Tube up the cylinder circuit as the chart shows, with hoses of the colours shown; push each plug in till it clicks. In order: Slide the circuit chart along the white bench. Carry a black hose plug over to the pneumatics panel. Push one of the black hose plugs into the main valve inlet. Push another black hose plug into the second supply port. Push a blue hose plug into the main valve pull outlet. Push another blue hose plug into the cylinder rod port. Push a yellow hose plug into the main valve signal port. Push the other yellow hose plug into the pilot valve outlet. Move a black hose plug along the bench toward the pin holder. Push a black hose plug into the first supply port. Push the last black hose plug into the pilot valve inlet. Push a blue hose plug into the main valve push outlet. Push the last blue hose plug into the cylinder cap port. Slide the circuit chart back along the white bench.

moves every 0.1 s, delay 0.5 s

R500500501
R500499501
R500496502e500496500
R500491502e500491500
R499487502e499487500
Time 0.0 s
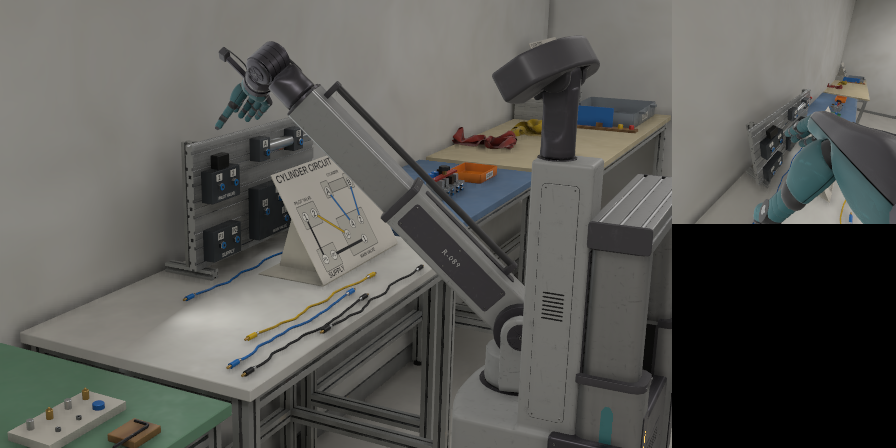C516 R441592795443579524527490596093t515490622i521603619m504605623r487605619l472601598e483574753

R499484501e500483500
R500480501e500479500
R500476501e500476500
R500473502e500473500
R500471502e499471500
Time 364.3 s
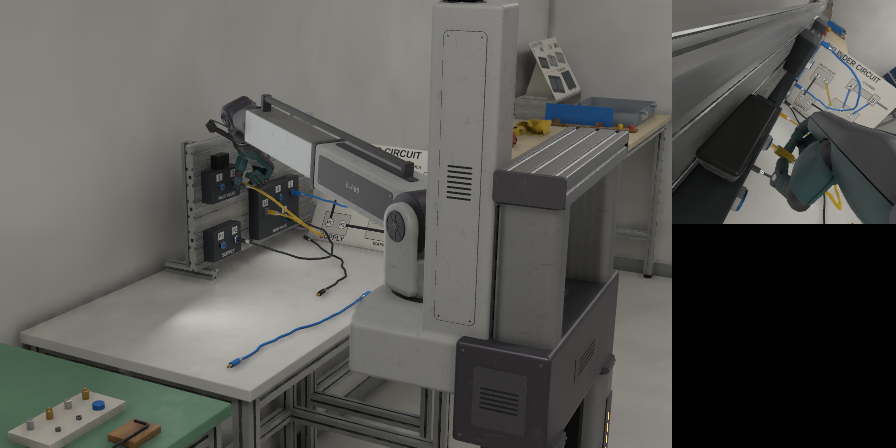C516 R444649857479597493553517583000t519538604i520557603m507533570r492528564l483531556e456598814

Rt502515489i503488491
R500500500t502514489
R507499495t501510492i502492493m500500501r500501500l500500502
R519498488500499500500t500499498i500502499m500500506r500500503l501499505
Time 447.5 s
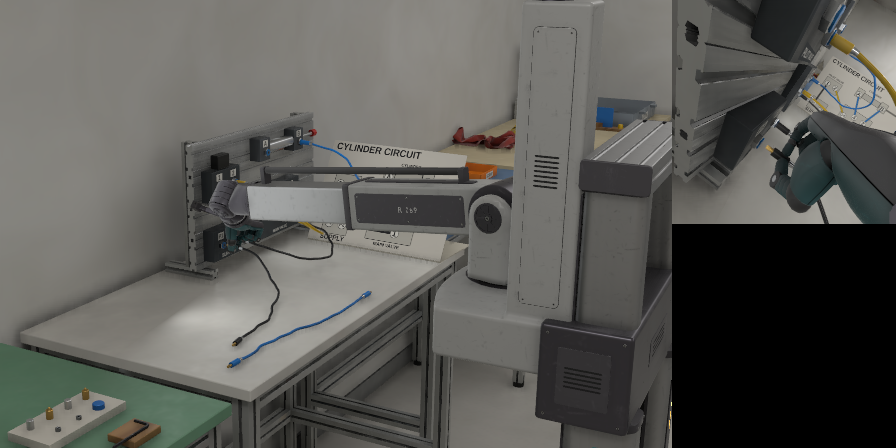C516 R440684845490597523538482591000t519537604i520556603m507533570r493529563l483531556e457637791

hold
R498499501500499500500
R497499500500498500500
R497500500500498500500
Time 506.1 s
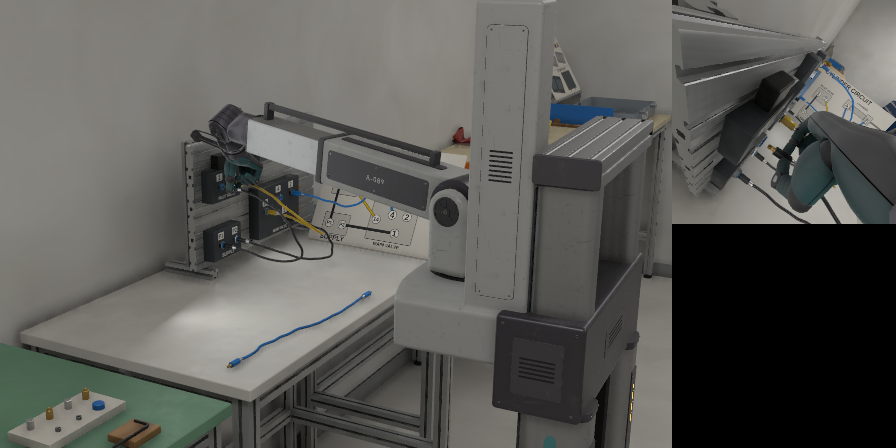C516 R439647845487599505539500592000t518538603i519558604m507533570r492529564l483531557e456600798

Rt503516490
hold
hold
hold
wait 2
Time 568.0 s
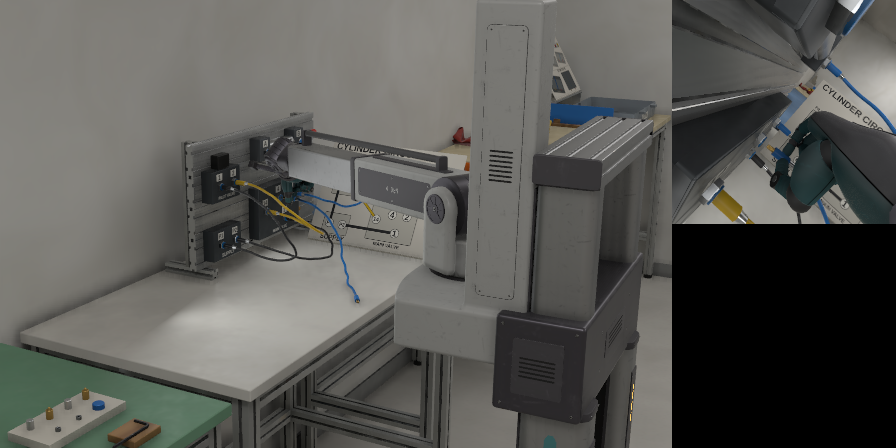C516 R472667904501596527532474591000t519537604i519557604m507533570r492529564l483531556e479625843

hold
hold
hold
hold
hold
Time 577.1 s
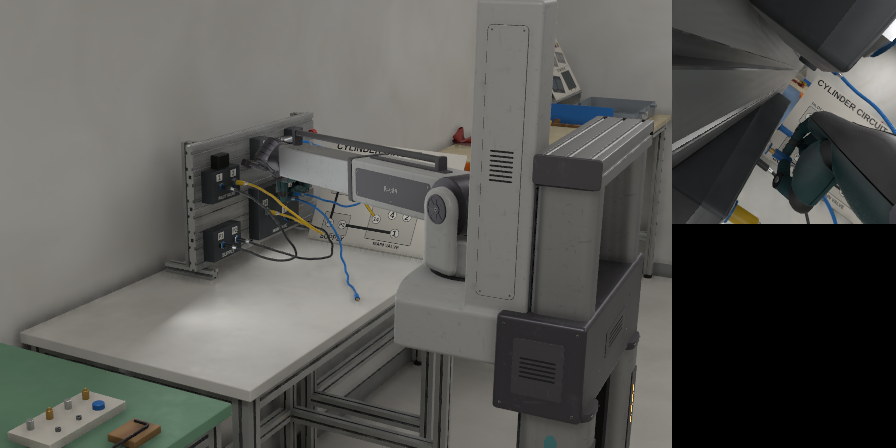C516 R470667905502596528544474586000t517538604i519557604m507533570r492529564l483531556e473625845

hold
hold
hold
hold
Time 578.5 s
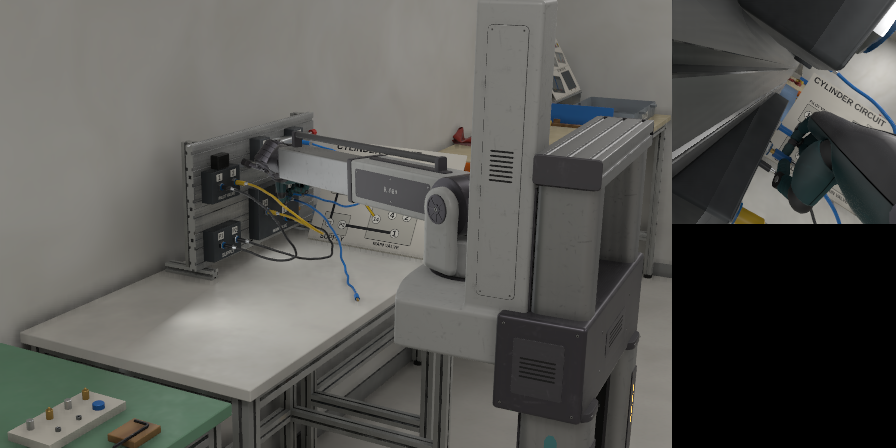C516 R469668905499595531548474584000t517538604i520557604m507533570r492529564l483531556e472626844

hold
hold
R495501501500500500500
hold
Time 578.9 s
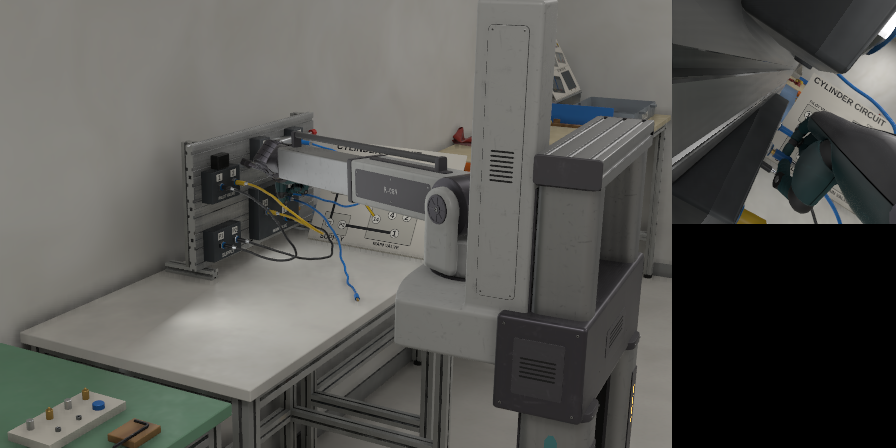C516 R469668905498595531548474583000t517538604i519557604m507533570r492529564l483531556e472626844

hold
hold
hold
R494501502t505519483i504482487
R493500502t505520482i505481486
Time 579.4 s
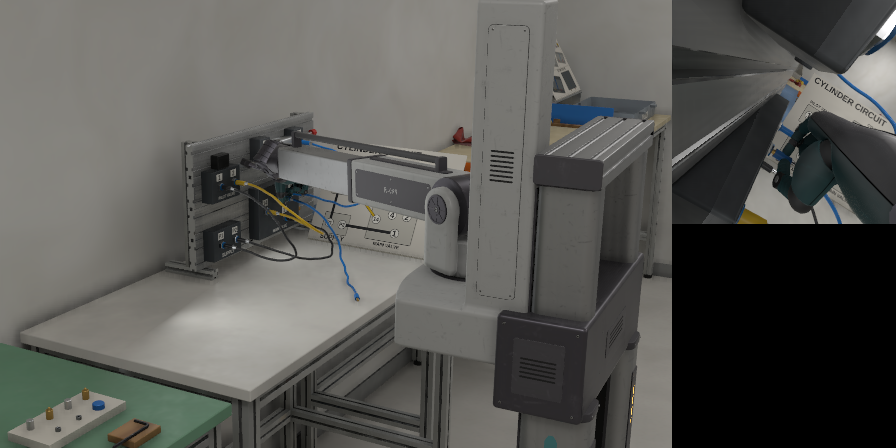C516 R468668905498595531548474583000t517538604i519557604m507533570r492529564l483531556e472626844

R492500502
R492501502
R491501503
R490501504t504519485i505480483
R492501503
R492501503
hold
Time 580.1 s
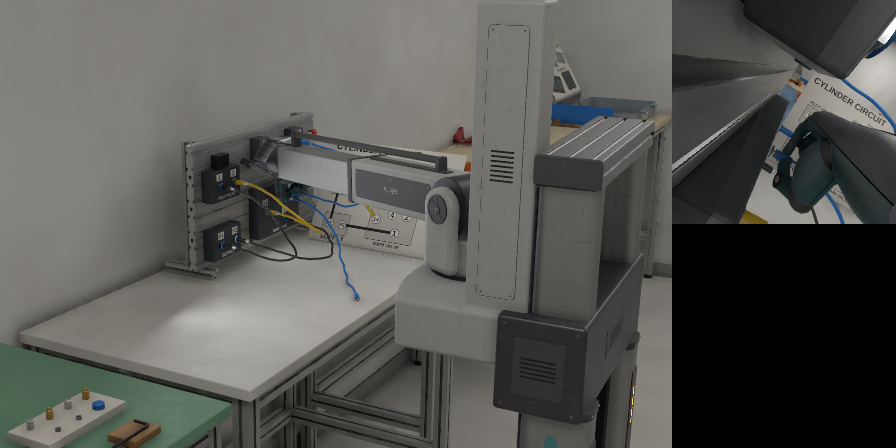C516 R468667905498595531549474583000t516538604i519557604m507533570r492529564l483531556e472626844

hold
hold
hold
hold
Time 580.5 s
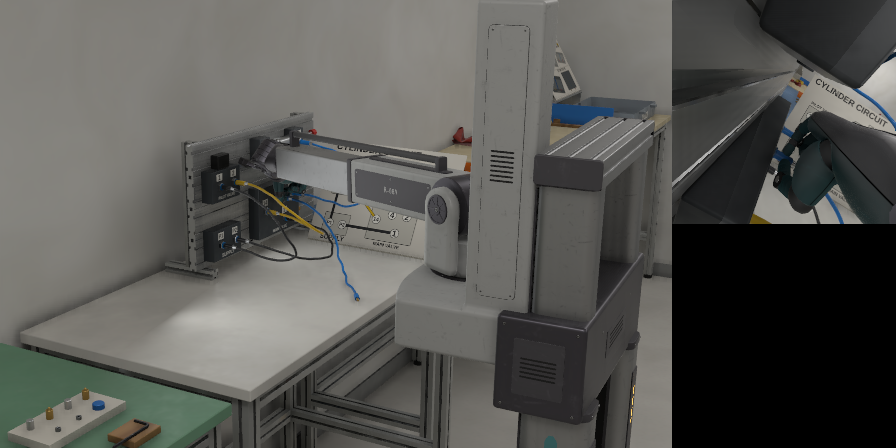C516 R467667906498595531549474583000t516539604i519557604m507533570r492529564l483531556e471626845

R495501501
R498501500
R499501500
R499501499
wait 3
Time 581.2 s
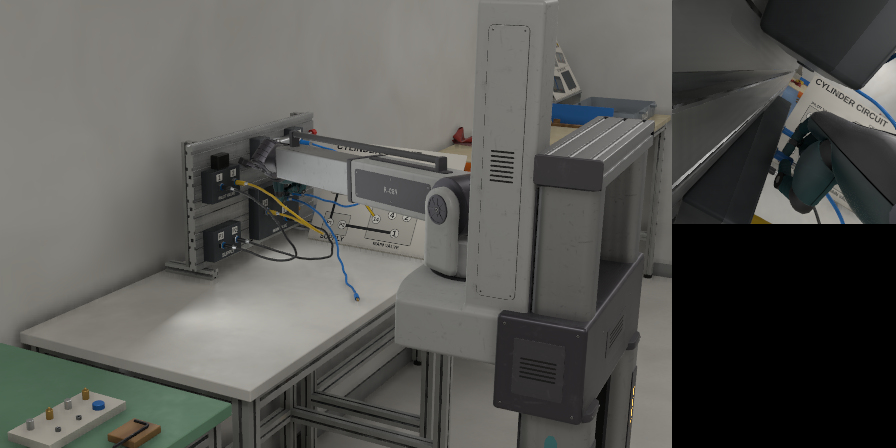C516 R467667906498595531549474583000t515539604i519557603m507533570r492529564l483531556e471626845

hold
hold
hold
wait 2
R499501499
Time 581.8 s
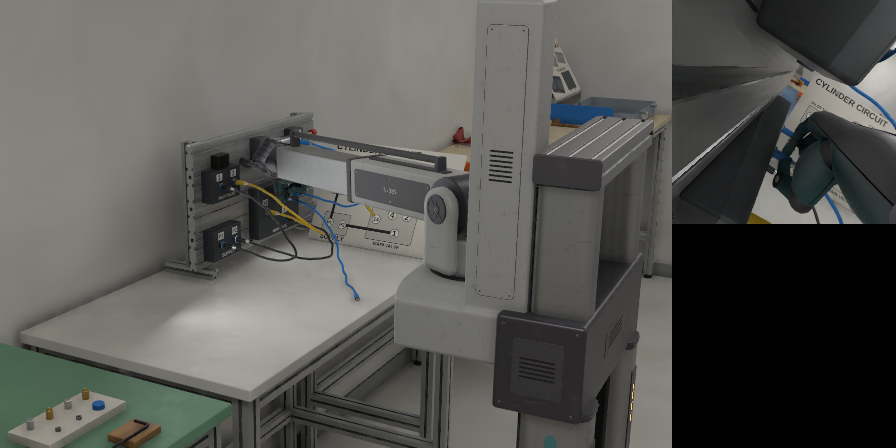C516 R467667906498595531548474584000t517538604i519557603m507533570r492529564l483531556e471626844

R500501499
hold
hold
hold
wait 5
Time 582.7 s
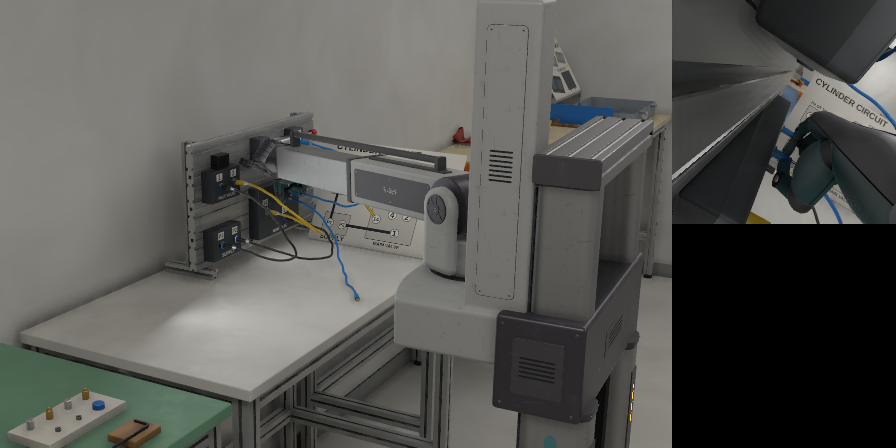C516 R467668906498595531548474584000t517538604i519557603m507533570r492529564l483531556e471626844

R500501499
R501501499
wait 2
Rt501519484
hold
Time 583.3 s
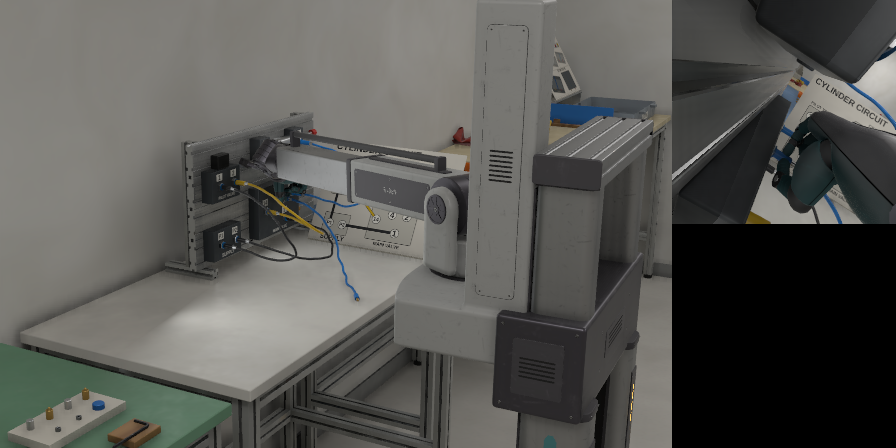C516 R467668906498595531548474584000t517538604i519557603m507533570r492529564l483531556e471626844

hold
hold
hold
R501500499
hold
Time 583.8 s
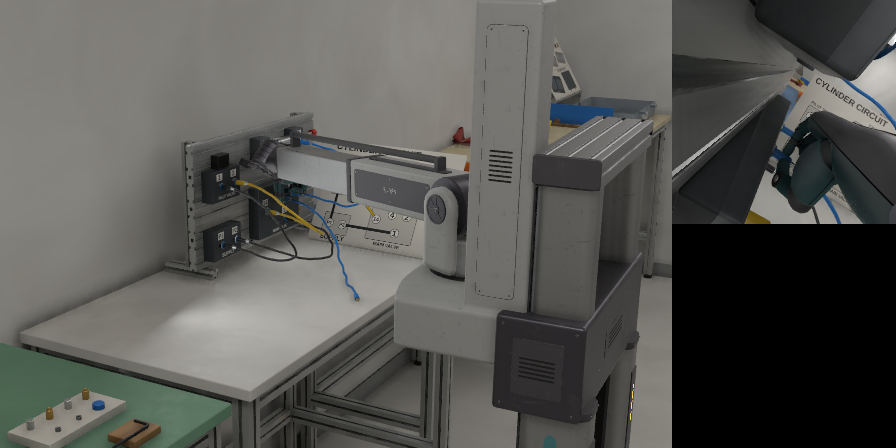C516 R468668906498595531548474584000t518538604i519557603m507533570r492529564l483531556e472626844

hold
Rt500511493i502489493
Rt501500500i500501500r499500500l500500499
Rt500499500r499500500l500500499
Rr501500500l500500501
Rt500499499i499500500r501500500l500500501
Rt500499499
Rt499495500i499504501m500500501l500500501
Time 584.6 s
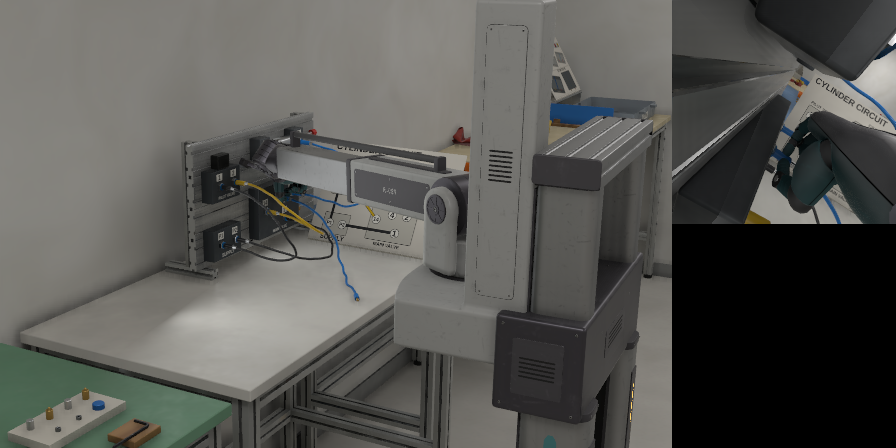C516 R468668906498595531548474584000t517538604i520557603m507533570r492529564l483531556e472626844

Rt499490500i499509502m500500503r499501505l500499505
Rt499490500i498512501m500502511l500500509
R499500500t500495500i499507501m500501507l500501510
Ri500502500m500502511r499501508l500501508
Rm500502508r499501507l500501505
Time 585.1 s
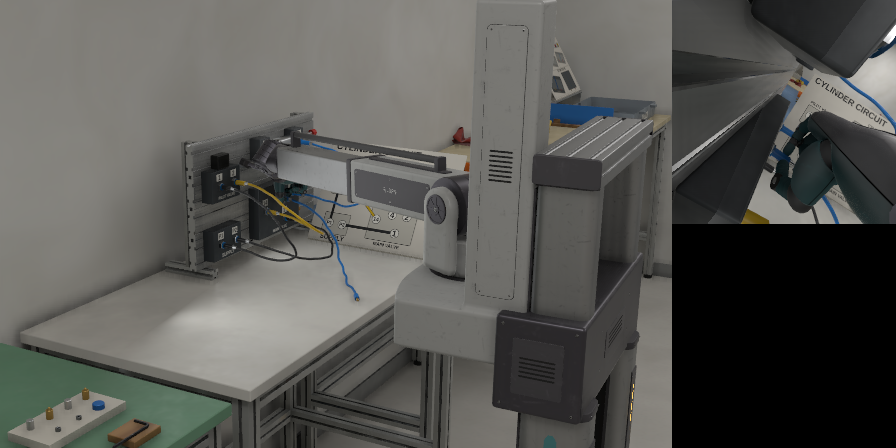C516 R468668905498595531548474584000t518536604i519559604m507533570r493529564l483531556e472626844

Rl500501504
Ri500499500m499502504r500501503
Rl500501502
Rl500501502
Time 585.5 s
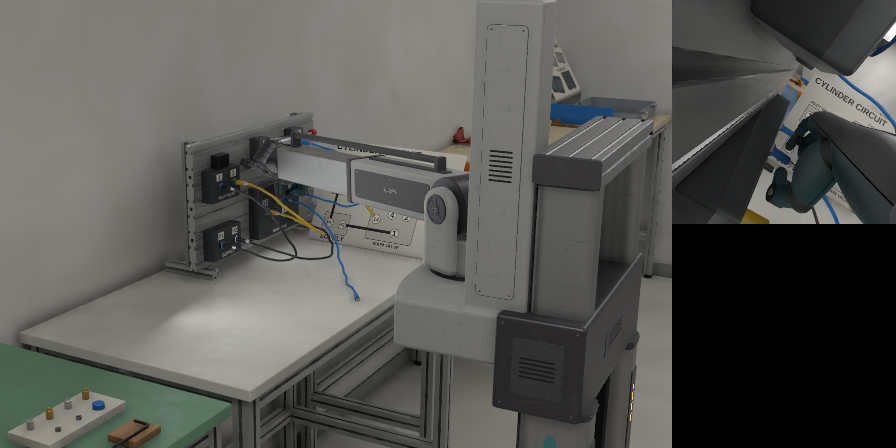C516 R468668905498595531548474584010t517526604i517570605m507534578r492530570l482531564e472626844

hold
R502493496
R506482490500499500500
R512477483499495501500
R519481477499489501500
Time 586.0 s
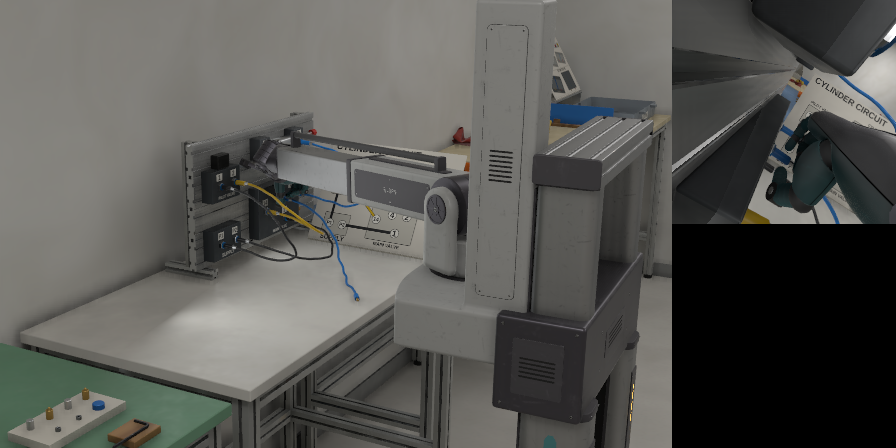C516 R468668905498595531548474584010t517527604i518568605m506536586r491531578l482532569e472626844

R522489474498485501500
R523495474498483502500
R523499475498482502500
R523502475497482501500
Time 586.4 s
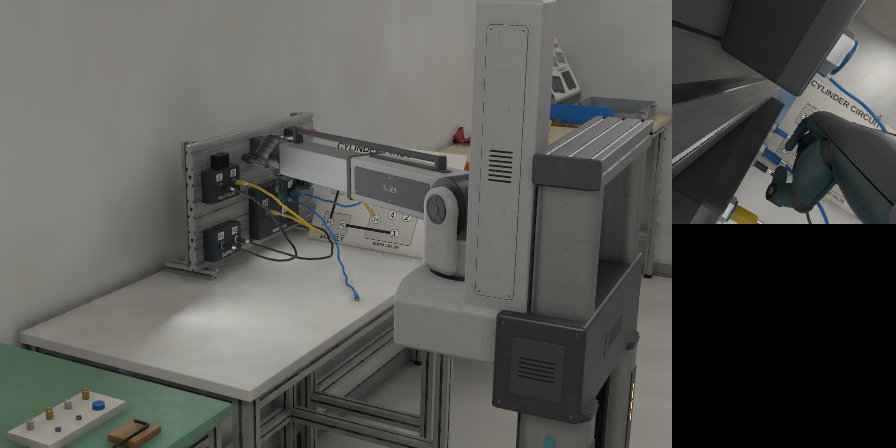C516 R470663902497595531547474584010t517527604i518568605m506536586r492531578l482533570e473623842

R522504475497482501500
R521504475497482501500
R522504475497482501500
R522504475497482501500
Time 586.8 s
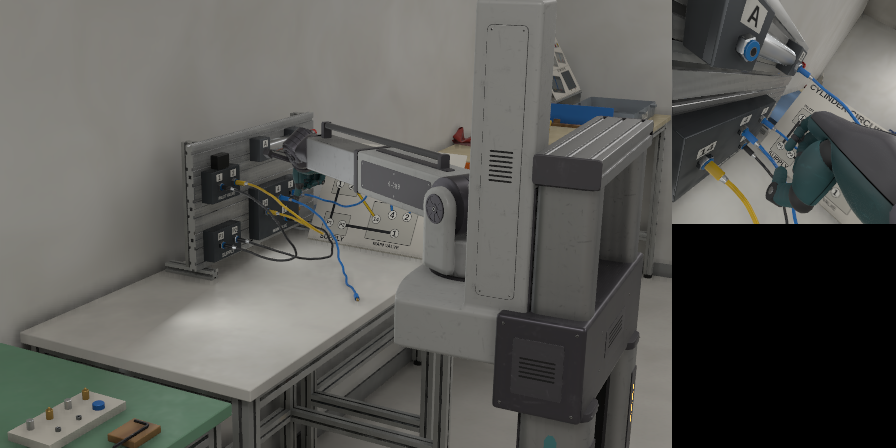C516 R479659891488596527527477594010t517527604i518568605m506536586r492531578l482533570e490617830

R522503475496482501500
R522503475496482500500
R520502476496482500500
R518501478496483500500
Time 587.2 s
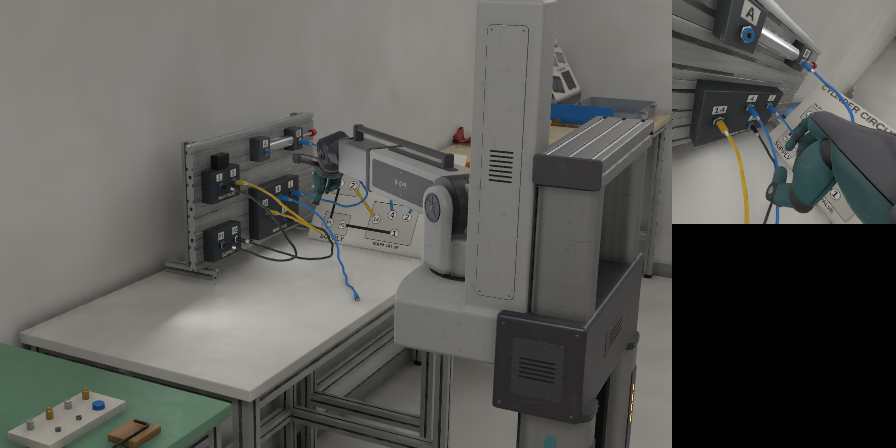C516 R489660879481596519500481598010t517527604i518568605m506536586r492531578l482533570e509617821

R517501480497485500500
R516501482497486500500
R514502484497488499500
R511502486497490499500
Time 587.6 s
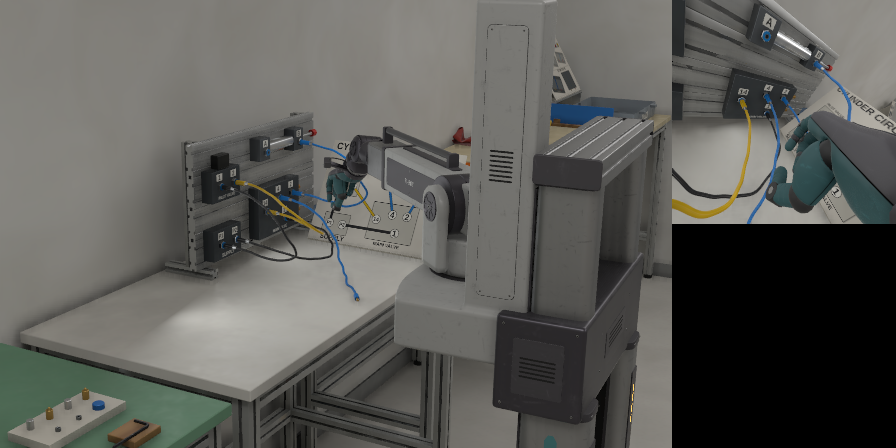C516 R499661868476597509473485595010t517527604i518568605m506536586r492531578l482533570e527617815

R509502488498491500500
R507502490498492500500
R505502494498495499500
hold
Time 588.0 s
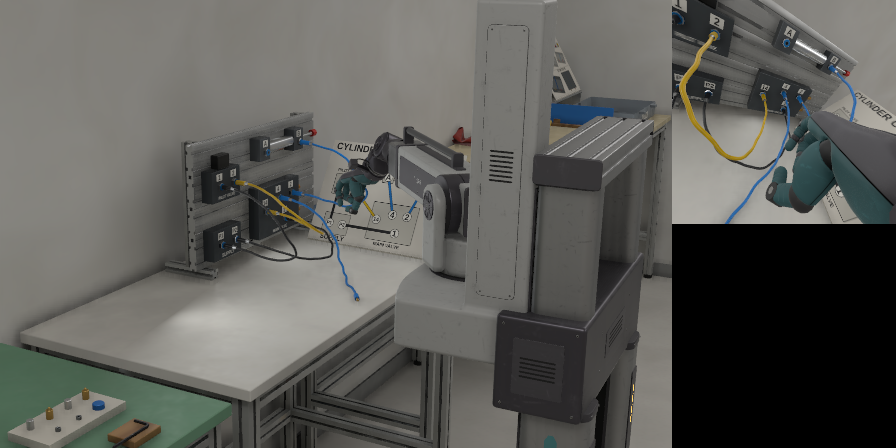C516 R506662858475597500453488587010t517527604i518568605m506536586r492531578l482533570e539617812

R499500500
R499500500500500500500
hold
hold
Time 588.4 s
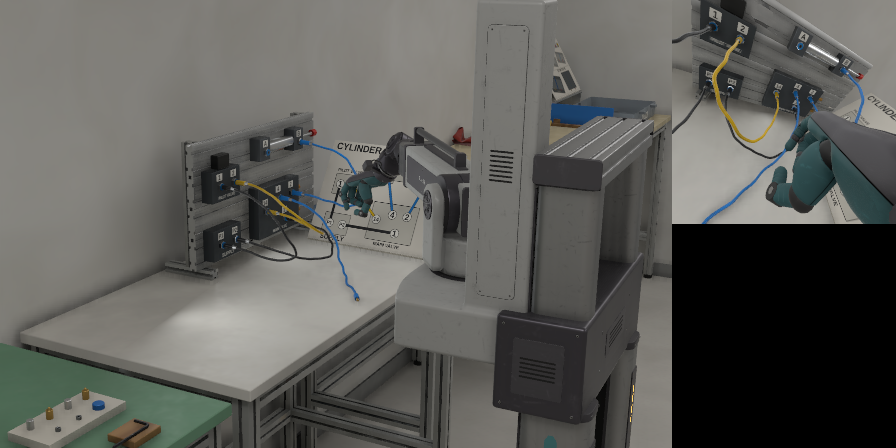C516 R510662853476597495442490581010t517527604i518568605m506536586r492531578l482533570e545617811

hold
hold
R498501501
hold
hold
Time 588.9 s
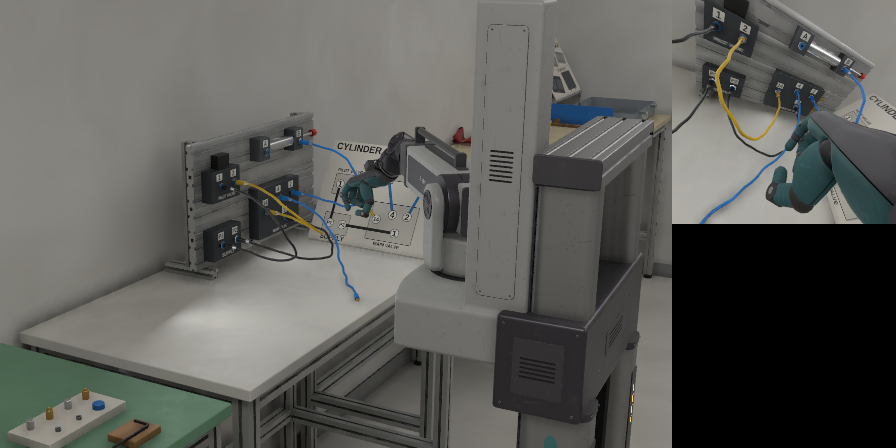C516 R511662853477597494441491581010t517527604i518568605m506536586r492531578l482533570e545617811

hold
R498500500
R497500499 B500499500
R496500499 B499498500
R495500499 B497497500
R494500498 B496495500
R493500497 B496494500
R492501497 B495494500
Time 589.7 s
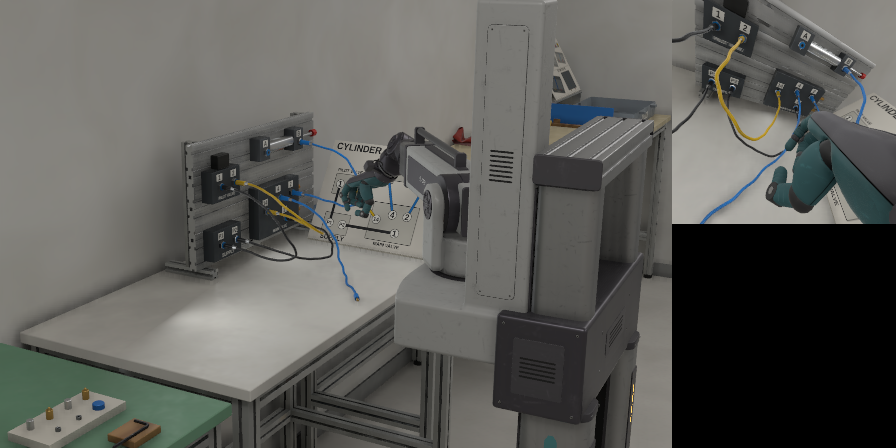C516 R511663853477597494441491581010t517527604i518568605m506536586r492531578l482533570e545617811

R490500496 B494493500
R489500495 B493491500
R489500496 B492490500
R488500496 B492490500
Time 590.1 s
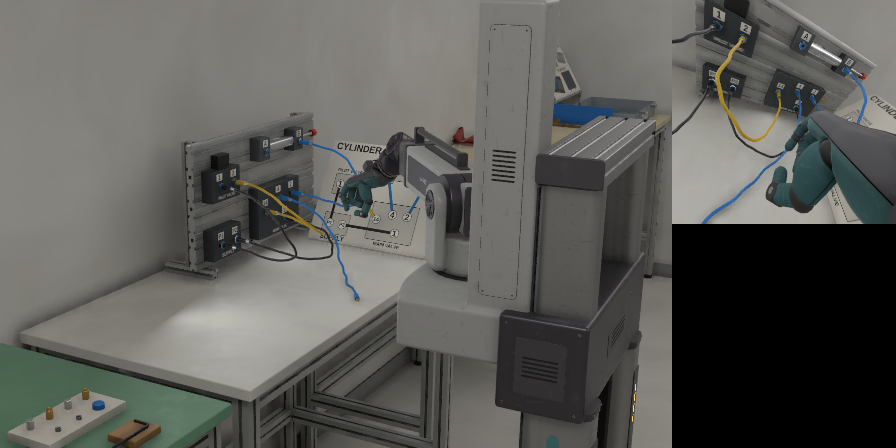C516 R510662853477597494441491581010t517527604i518568605m506536586r492531578l482533570e545617811

R486500495 B492490500
R485500494 B491489500
R486500494 B490488500
R485500494 B490487500
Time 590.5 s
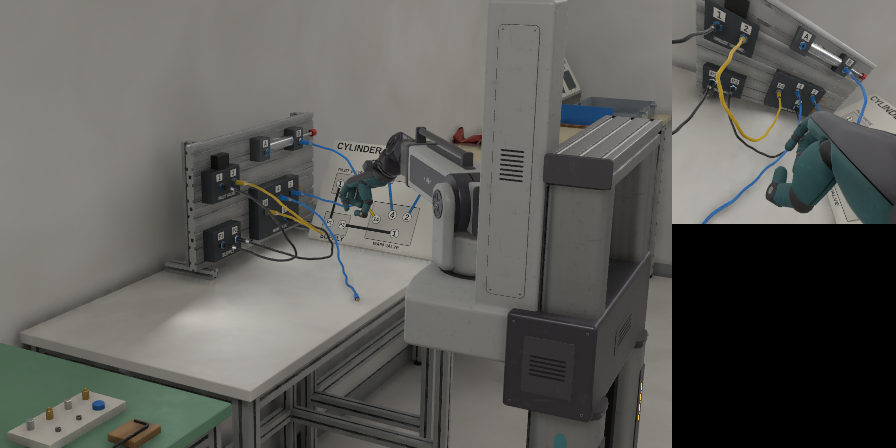C516 R510663853477597494441491581010t517527604i518568605m506536586r492531578l482533570e546617811

R484500494 B490487500
R484501494 B490488500
R484500493 B490488500
R484500493 B490487500
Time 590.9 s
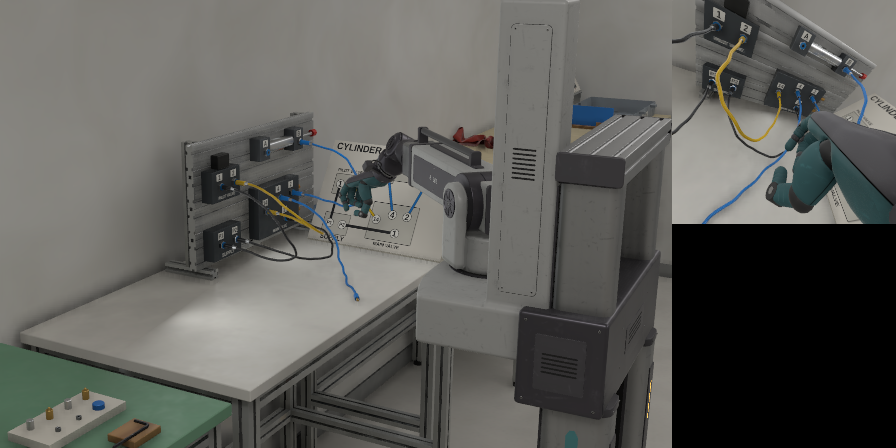C516 R510663853477597494442491581010t517527604i518568605m506536586r492531578l482533570e547617812

R485500494 B490487500
R485500495 B490487500
R485500494 B490488500
R485500494 B490489500
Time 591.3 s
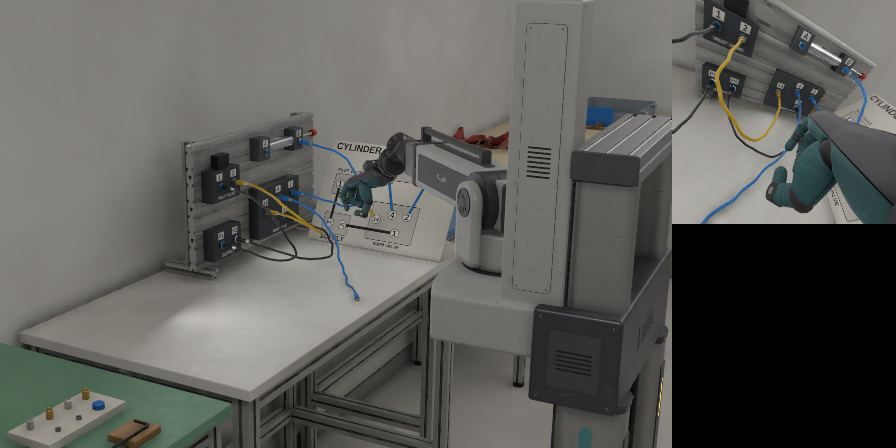C516 R510663853477597494442491581010t517527604i518568605m506536586r492531578l482533570e548617812

R486500494 B491489500
R487500495 B491489500
R488501496 B492490500
R488500495 B493491500
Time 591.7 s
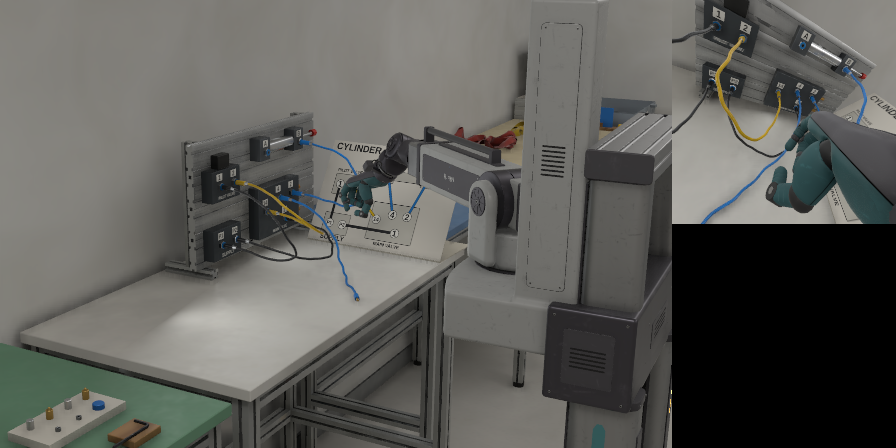C516 R510663853477597494442491581010t517527604i518568605m506536586r492531578l482533570e550617813

R488500495 B493491500
R491500497 B494492500
R493500498 B495494500
R492501497 B496495500
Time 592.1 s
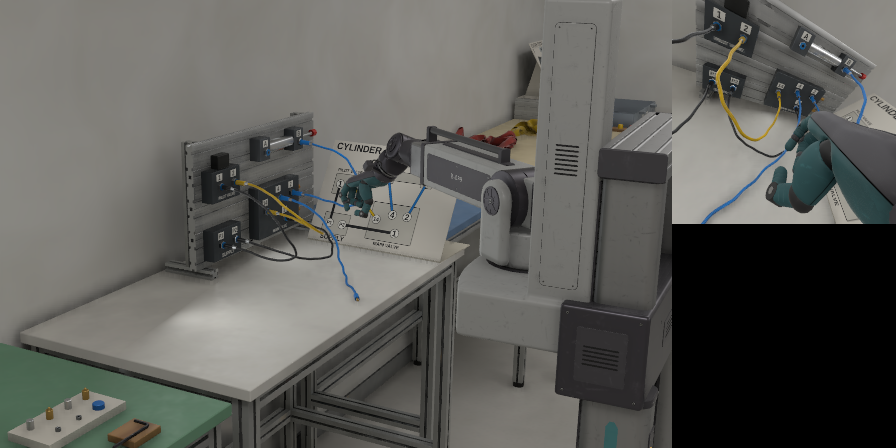C516 R510663853477597494441491581010t517527604i518568605m506536586r492531578l482533570e551617813

R493500497 B497496500
R495500499 B497497500
B498498500
hold
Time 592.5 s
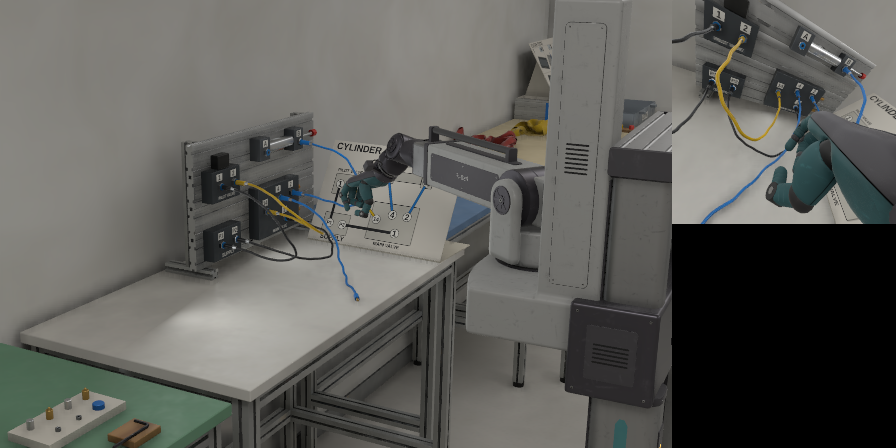C516 R511662853477597494442491581010t517527604i518568605m506536586r492531578l482533570e552617813

R499501500
hold
R499500500
hold
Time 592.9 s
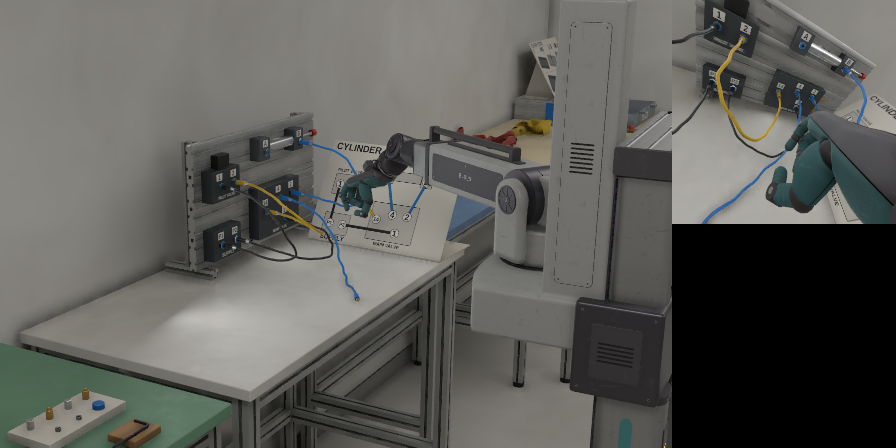C516 R510663853477597494442491581010t517527604i518568605m506536586r492531578l482533570e552617814

hold
R500505495500495500500
R501511489499490500500
R502515485499487499500
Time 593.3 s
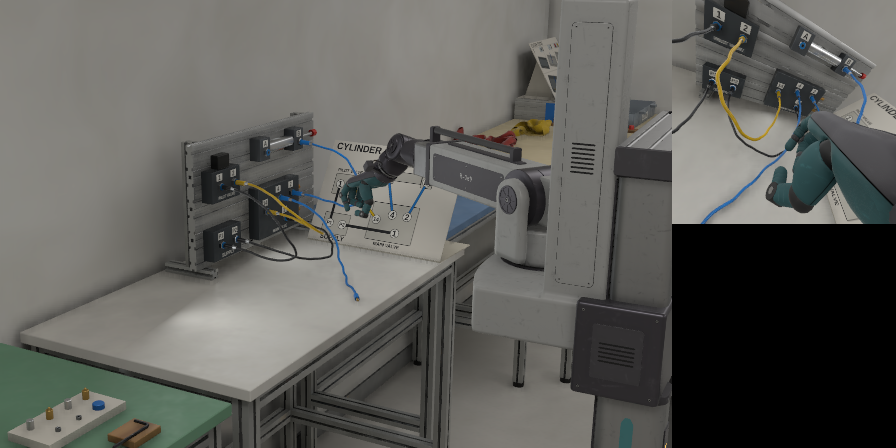C516 R510663853477597494442491581010t517527604i518568605m506536586r492531578l482533570e552617814

R502517483499485499500
R502518482498484499500
R503518481498483499500
R503519481498483499500
R502519481498482499500
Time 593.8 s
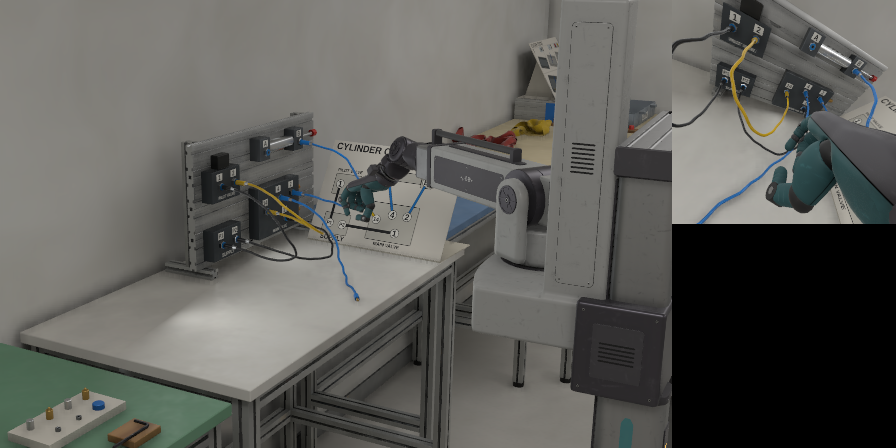C516 R511666849478597491434492574010t517527604i518568605m506536586r492531578l482533570e554618813

R502519480498482499500
R503519480498483499500
R503519481498483498500
R502518481498483498500
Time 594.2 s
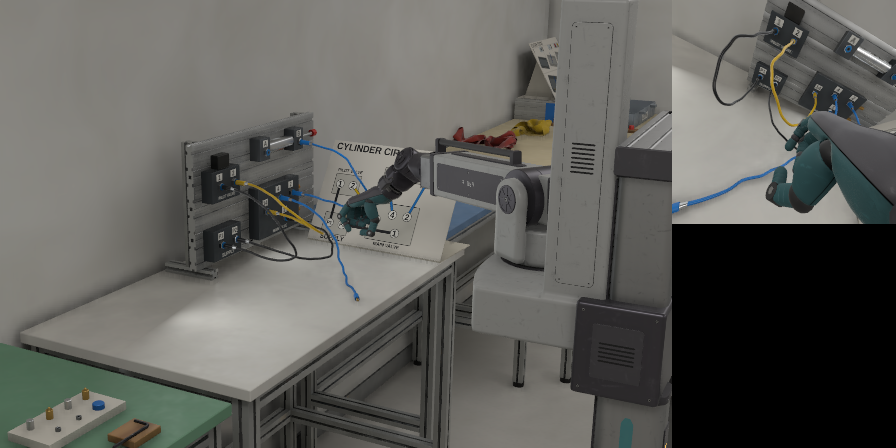C516 R513674841482597485417494556010t517527604i518568605m506536586r492531578l482533570e556624813

R501517482499484498500
R501516483499485499500
R502514485499487499500
R501513487499488498500
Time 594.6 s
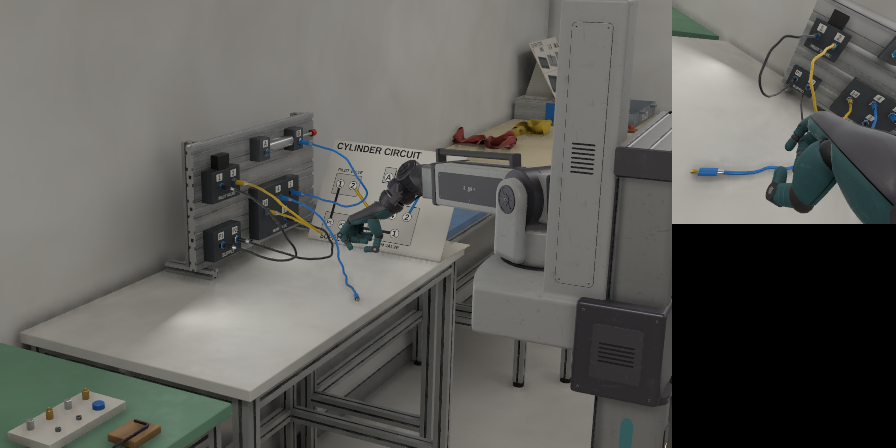C516 R514682831488597479405496532010t517527604i518568605m506536586r492531578l482533570e557631814

R501511489499490498500
R501510490499491499500
R500508491499492499500
R500506494500494499500
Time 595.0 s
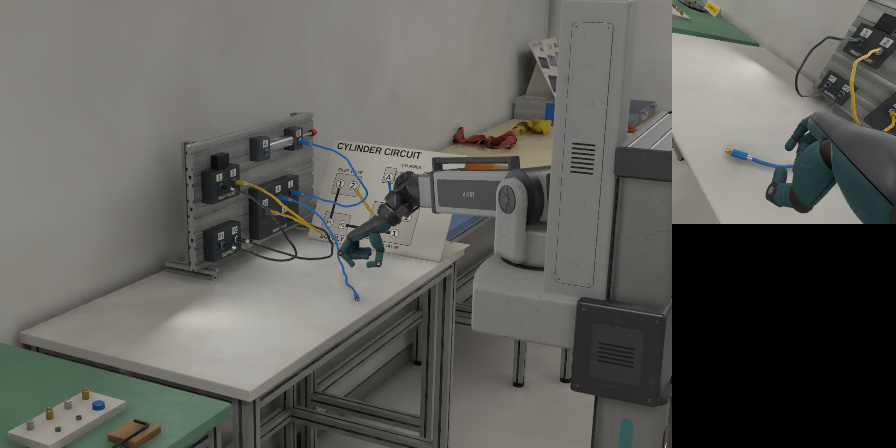C516 R516689823496597475400498509010t517527604i518568605m506536586r492531578l482533570e556636815

R500504497
hold
hold
hold
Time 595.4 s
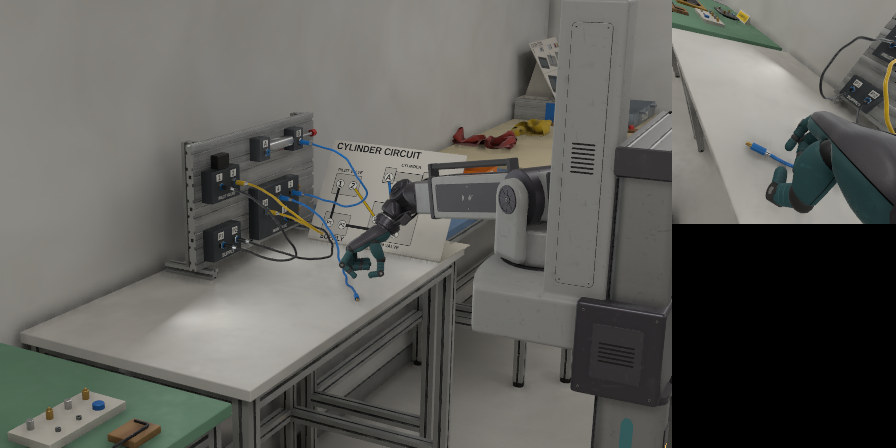C516 R517694818501597474400500494010t517527604i518568605m506536586r492531578l482533570e554640815

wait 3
R500500500
hold
hold
R499500501
hold
hold
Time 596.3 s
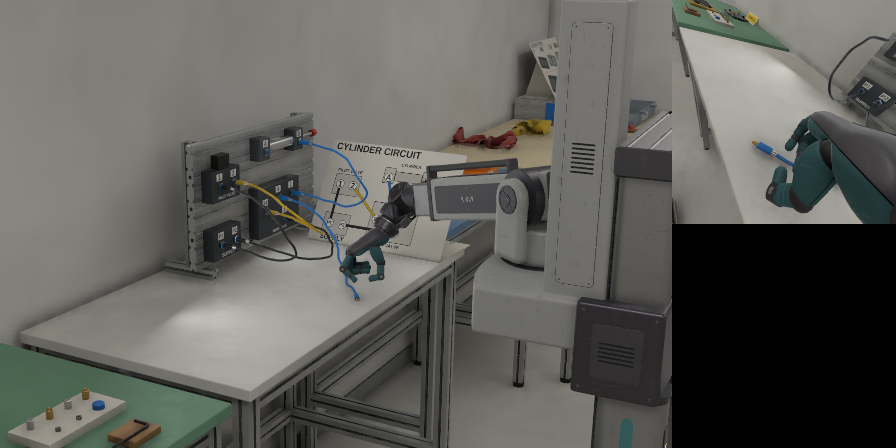C516 R517695817503597475401500490010t517527604i518568605m506536586r492531578l482533570e553642814

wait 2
R494506491499500500500
R489512483
R489515484
R492515488
R496513494500501501500
R498512498
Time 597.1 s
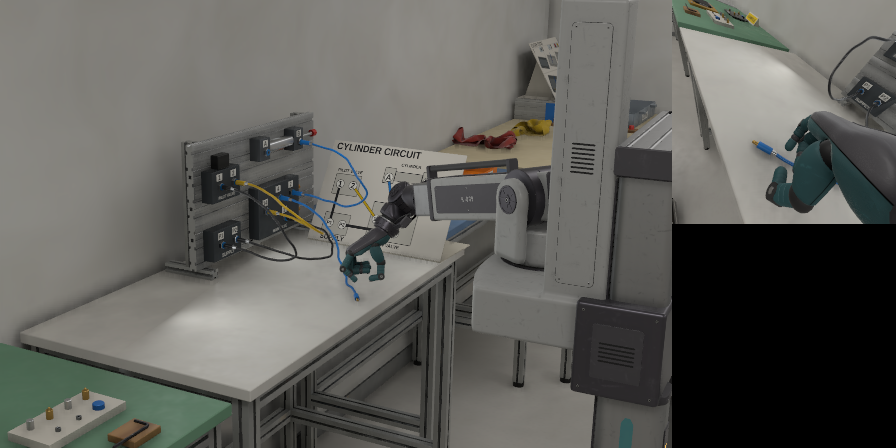C516 R517695817503597475401500490010t517527604i518568605m506536586r492531578l482533570e553642814

R499507500
hold
hold
Rt500503501i500497501
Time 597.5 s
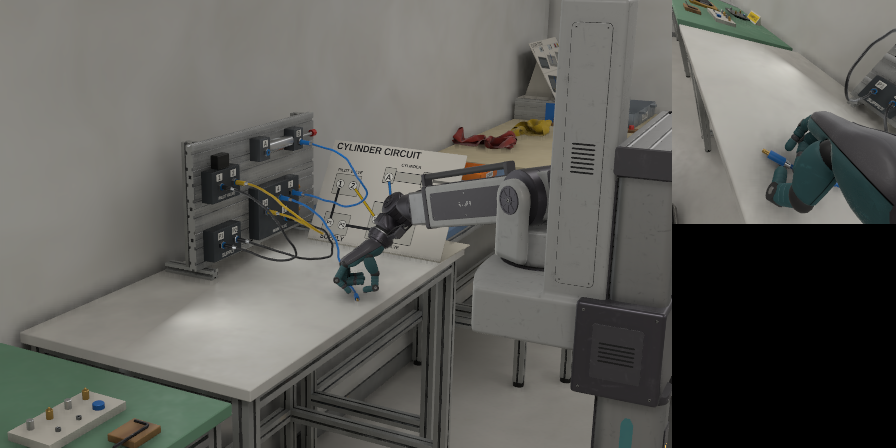C516 R513701810503596474401500490010t517527604i518568605m506536586r492531578l482533570e550646809

Rt500505500i500496500
hold
Ri500496500
Rt500502501i500496500
hold
Rt500502501i501496500
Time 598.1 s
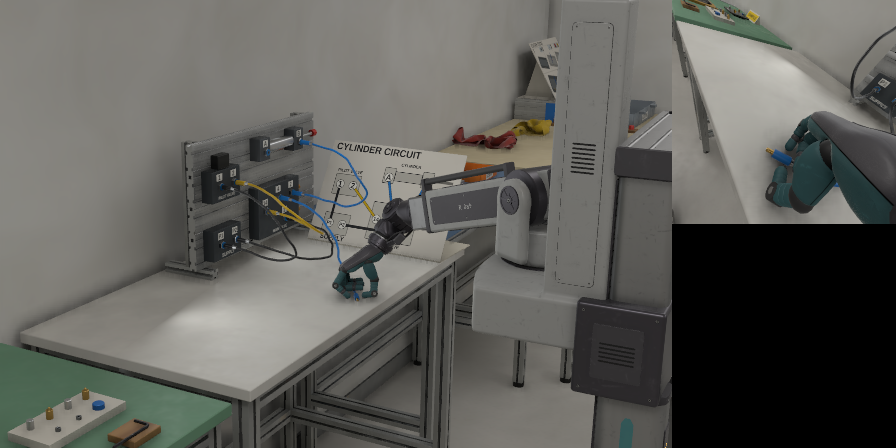C516 R513703810502597474400499491010t517527604i518568605m506536586r492531578l482533570e550649808

Rt500503501i501496500
Ri501496500
Rt499503501i500496499
Rt500501500i500498499
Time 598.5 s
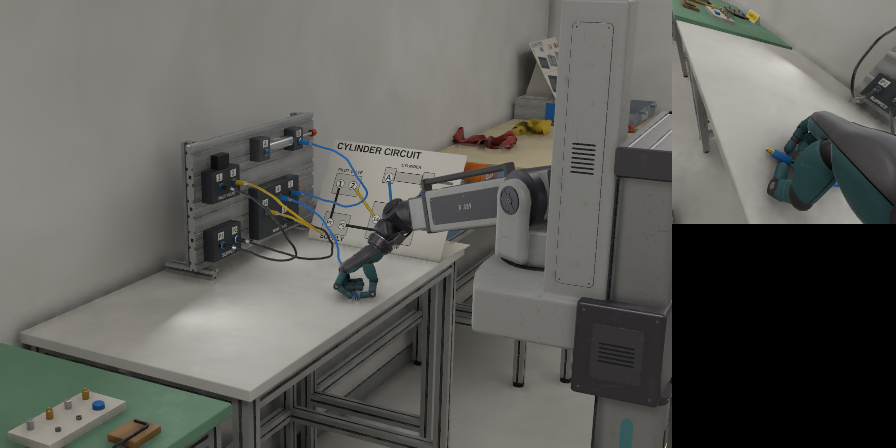C516 R513704810502597474400499491003t518532603i518563604m506536586r492531578l482533570e550649808

Rt500506497i501493496m501499497r500499496l501499498
Rt501511495i502489493m501498496l502499496
Rt501511494i503488492m500498496r500499496
Rt501513494i502487492m500498496r500499496l502500496
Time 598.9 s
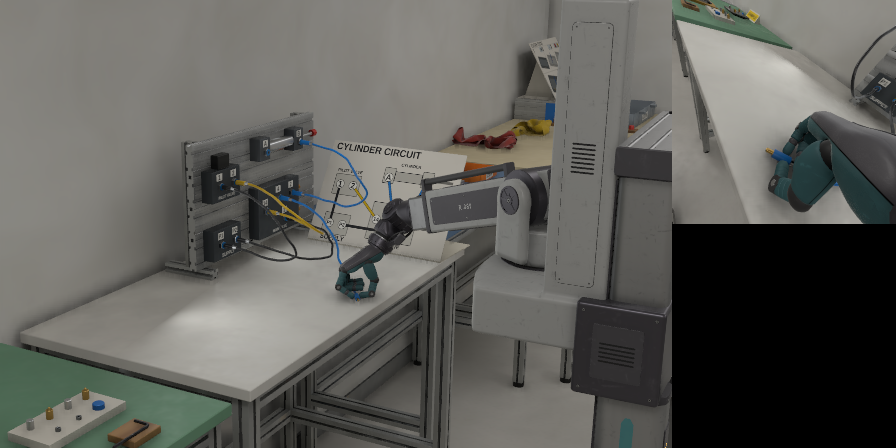C516 R513704810502597474400499491000t518534603i519558604m506536586r492531578l482533570e550649808

Rm500498496r500499496l501499496
Rm500499496r500499496l501499496
Rm500499496r500499496l501499496
Rm500499496r500499496l501500496
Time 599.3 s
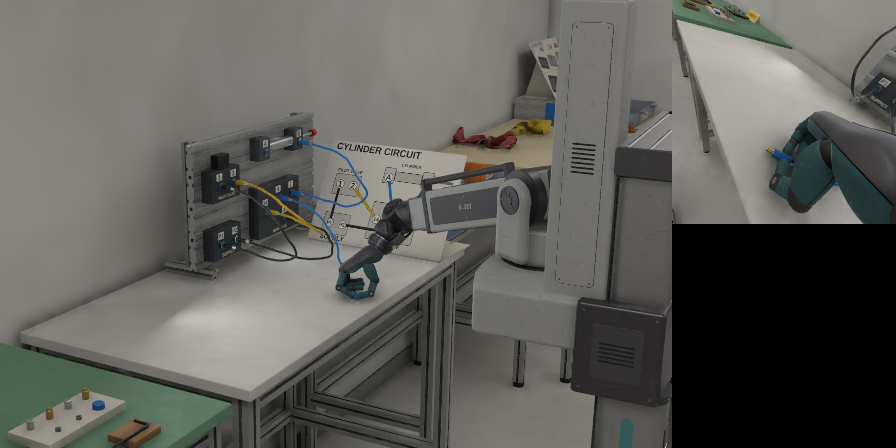C516 R513704810502597474400499491000t518536603i520557603m507535584r492531576l482532568e550649808

Rt501512492m500499496r500499496
Rm500499496r500499496l500500498
Rm500499496r500500496l500500498
hold
